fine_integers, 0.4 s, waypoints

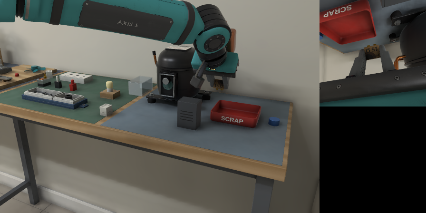R 810 -194 108, 65 20 -74, -29 96 0, 29. Camera 119 -593 345, 69 63 -37, 67 -74 0
81032,-19421,10753,-3476,23766,1387,2884

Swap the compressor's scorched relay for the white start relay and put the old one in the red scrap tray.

85442,-23188,8762,-3583,24338,1230,29
